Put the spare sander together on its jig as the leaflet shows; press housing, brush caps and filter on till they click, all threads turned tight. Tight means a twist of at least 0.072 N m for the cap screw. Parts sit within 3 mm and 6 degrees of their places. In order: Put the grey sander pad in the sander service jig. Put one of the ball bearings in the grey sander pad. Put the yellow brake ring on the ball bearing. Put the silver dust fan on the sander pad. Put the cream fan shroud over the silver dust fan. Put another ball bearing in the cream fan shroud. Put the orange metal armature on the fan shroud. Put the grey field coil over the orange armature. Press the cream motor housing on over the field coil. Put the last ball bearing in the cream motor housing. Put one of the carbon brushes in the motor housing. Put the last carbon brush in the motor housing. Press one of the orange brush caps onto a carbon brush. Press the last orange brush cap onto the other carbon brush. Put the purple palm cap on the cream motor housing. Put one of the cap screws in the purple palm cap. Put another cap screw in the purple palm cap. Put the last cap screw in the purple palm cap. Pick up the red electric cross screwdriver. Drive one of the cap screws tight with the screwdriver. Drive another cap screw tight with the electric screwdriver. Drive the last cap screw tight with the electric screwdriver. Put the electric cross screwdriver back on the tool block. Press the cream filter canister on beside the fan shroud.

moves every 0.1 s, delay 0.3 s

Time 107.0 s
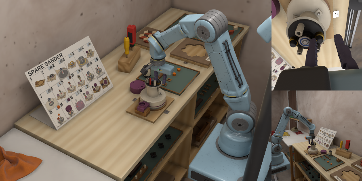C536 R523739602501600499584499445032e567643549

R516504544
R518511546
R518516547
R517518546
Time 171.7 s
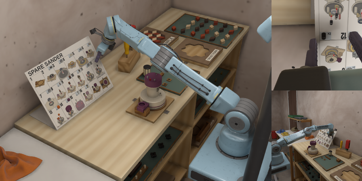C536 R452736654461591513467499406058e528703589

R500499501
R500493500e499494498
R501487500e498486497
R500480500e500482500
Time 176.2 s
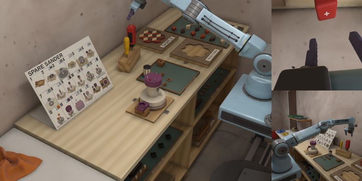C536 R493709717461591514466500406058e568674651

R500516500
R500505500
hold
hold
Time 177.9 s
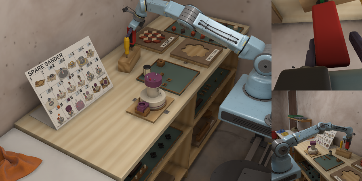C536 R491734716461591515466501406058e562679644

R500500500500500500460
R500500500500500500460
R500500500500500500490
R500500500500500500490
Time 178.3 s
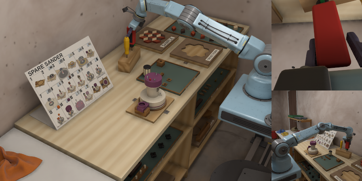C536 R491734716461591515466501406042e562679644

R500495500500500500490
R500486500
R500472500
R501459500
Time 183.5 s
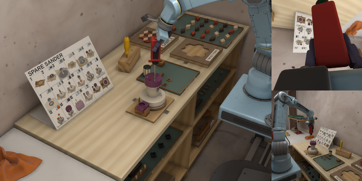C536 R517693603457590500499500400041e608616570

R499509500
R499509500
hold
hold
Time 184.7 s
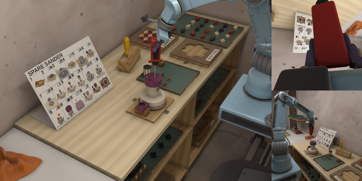C536 R517693603457590500499500400041e607616570

hold
hold
hold
hold
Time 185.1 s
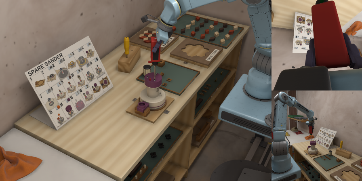C536 R517693603457590499500500400041e607616571

hold
hold
R499506501501500499500
R499504500501497499500
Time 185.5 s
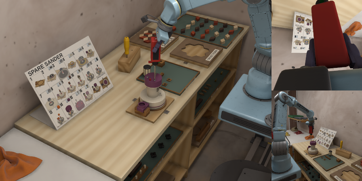C536 R517693603457590499502500400041e607616571

R499502500501495499500
R500501500501495500500
R500500500
R500497501500499499500
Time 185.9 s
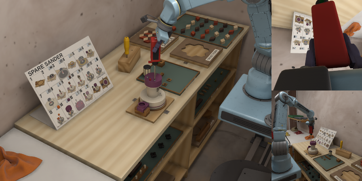C536 R517693603457590497505500400041e607616572

R500491503500503499500
R502485507500506499500
R504488515500506500500
R506496526500504500500
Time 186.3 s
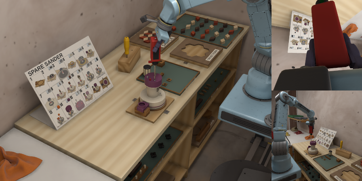C536 R517692603458591497506500400041e607616572

R506502529500502500500
R505503522
R503502512
hold
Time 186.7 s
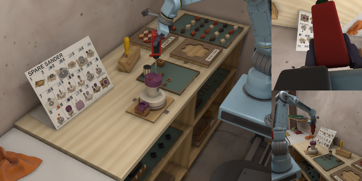C536 R519690613458591500500500400041e608615575

hold
hold
hold
R500501500
R500503499499500501500
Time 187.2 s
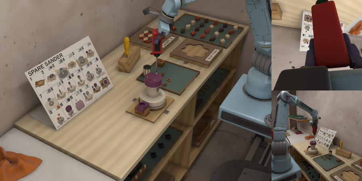C536 R520690615458591500500500400041e607615577

R501504499
R501504500
R500505500
R500505500
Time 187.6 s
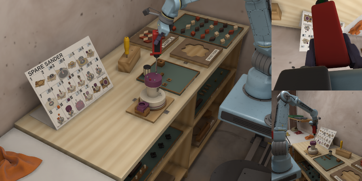C536 R520692615457590500500500400041e607615577

R500505500501500500500
R499506499
hold
R499507500
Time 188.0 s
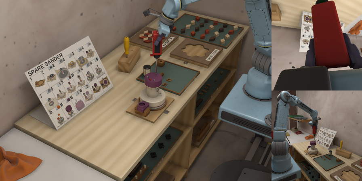C536 R520692616457590500500499400041e607615577

R499508500
R499509500
hold
hold
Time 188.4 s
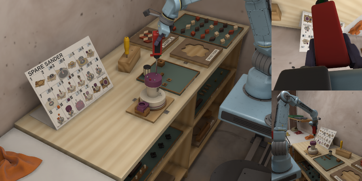C536 R520692616457590499500499400041e606615577

R498509499
hold
R499509499
R499509499
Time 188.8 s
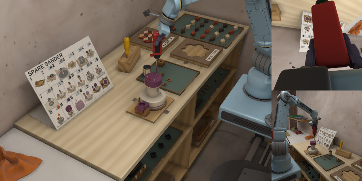C536 R520693616457590499500499400041e606615577

hold
R498509499
hold
hold
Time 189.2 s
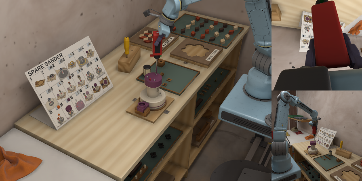C536 R520693616456590500500499400041e606615577

R499510500
hold
hold
R498510499502500499500
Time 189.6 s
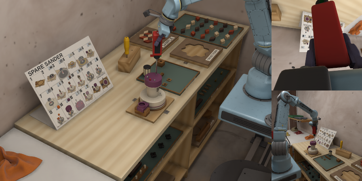C536 R520693616457590499500499400041e606615577

hold
hold
hold
hold
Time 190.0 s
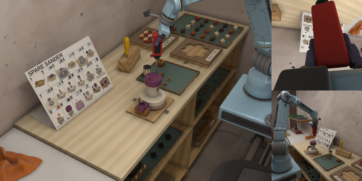C536 R520693616457590500500500400041e606615577

hold
hold
hold
hold
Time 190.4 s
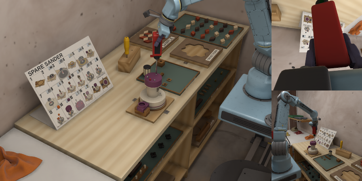C536 R520694615457590499501500400041e606615577

hold
hold
hold
R499507500501500500500
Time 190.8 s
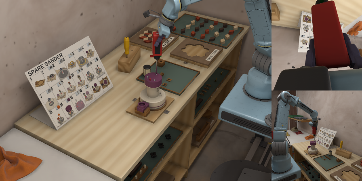C536 R520694615457590499502500400041e606615577

R499504500501498500500
R498502500500496499500
R498501499500494499500
R500500499
R500497499
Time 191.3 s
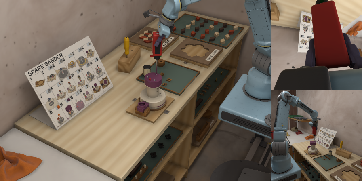C536 R519694615457590497505499400041e606615578

R499491499500503500500
R496485498500506499500
R487488491500506499500
R478496485500505500500
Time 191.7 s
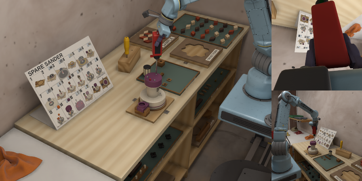C536 R519692615457590497507500400041e606615578

R476503484
R481503487
R490502493
hold
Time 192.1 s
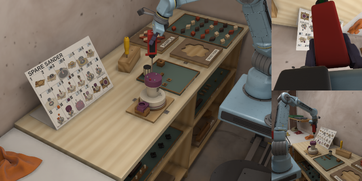C536 R511690610458591500499500400041e601619573

R501499500500500500500
hold
hold
R501501500
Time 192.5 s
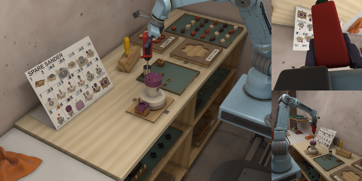C536 R509690608458591500500500400041e599620572

R501502501499500501500
R501504501
R501504501
R501504500
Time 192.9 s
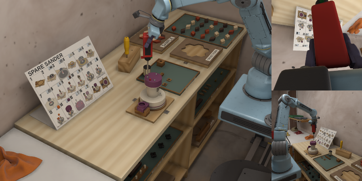C536 R509691608457590500499500400041e599620572

R500504500501500500500
R500505500
hold
R499506500
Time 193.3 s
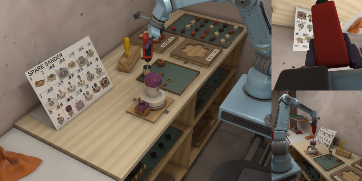C536 R509692608457590500500499400041e599620572

R499507500
R499508500502500499500
R499509500
hold
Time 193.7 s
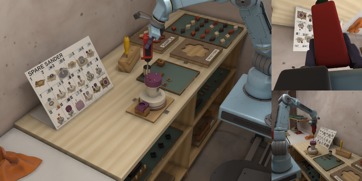C536 R509692608456590500500499400041e599620572

hold
R499509500
hold
R499509500
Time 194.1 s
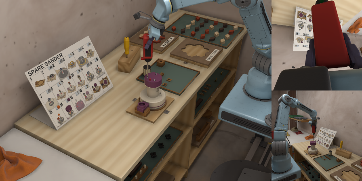C536 R509693608456590500500499400041e599620572

hold
R499509500
hold
R499509500
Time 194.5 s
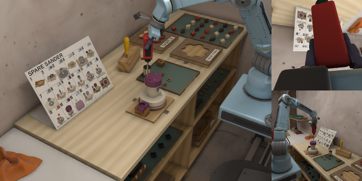C536 R509693608456590500500499400041e599620572

hold
R499509500
hold
R499509500
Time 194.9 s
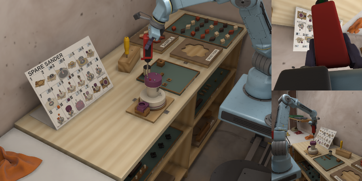C536 R509693608456590500500500400041e599620572

hold
R499510500
hold
hold
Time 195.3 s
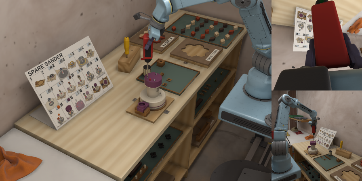C536 R509693608456590500499500400041e599620572

hold
hold
hold
hold
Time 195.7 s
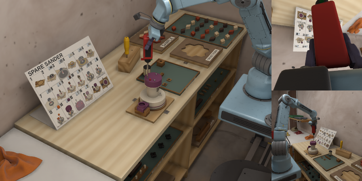C536 R509693608456590500500500400041e599620572

hold
hold
hold
hold
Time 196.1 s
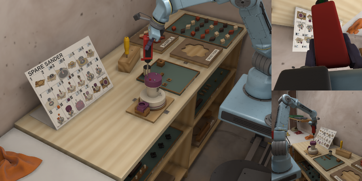C536 R509694608456590499501500400041e599620572

hold
hold
hold
hold
hold
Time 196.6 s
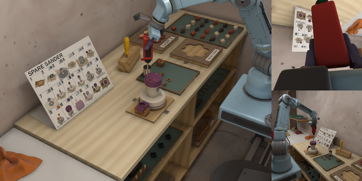C536 R509694608456590499501500400041e599620572

R499506501501499499500
R499504500501497499500
R499502500501495499500
R499500499500495500500
R499499500500497500500
R500497501
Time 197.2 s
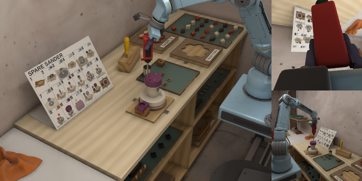C536 R509694608457590497505500400041e599620573

R500488505
R499480512500502500500
R495483528500504500500
R492492544500505500500
